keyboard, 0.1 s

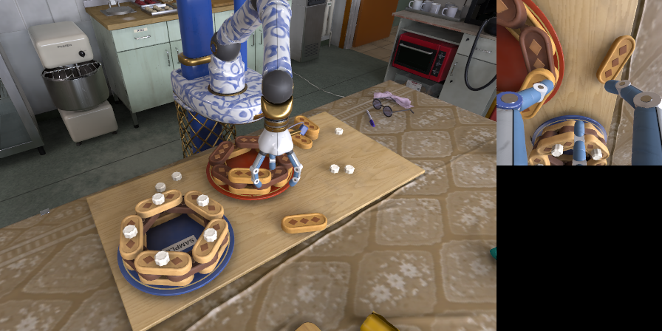R 68 567 668, 1 100 -7, 4 -7 -100, 86, tips 0 -51 147, 44 26 147, -44 26 147. Base. Camera 706, 0 62 78, 100 1 0

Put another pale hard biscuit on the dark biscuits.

> d16 f5 s14 q1
